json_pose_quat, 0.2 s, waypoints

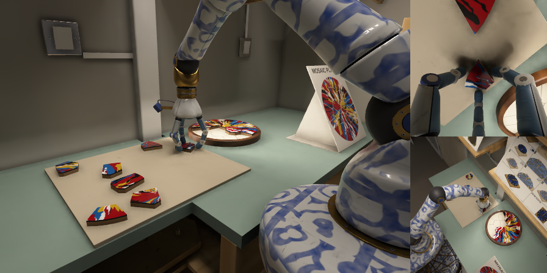R 584 -32 26, 0 0 -100, 19 -98 0, 54, tips 0 -35 147, 30 18 147, -30 18 147. Base. Camera 29 421 294, 68 -66 -32, -69 -72 1
{"arm": {"position": [0.584, -0.032, 0.026], "rotation": [0.002, -0.996, -0.093, 0.001], "gripper": 0.054, "thumb": [0.000, -0.035, 0.147], "index": [0.030, 0.018, 0.147], "middle": [-0.030, 0.018, 0.147]}, "base": [0.000, 0.000, 0.000]}

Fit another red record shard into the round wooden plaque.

{"arm": {"gripper": 0.046, "thumb": [0.000, -0.029, 0.147], "index": [0.026, 0.015, 0.147], "middle": [-0.026, 0.015, 0.147]}}
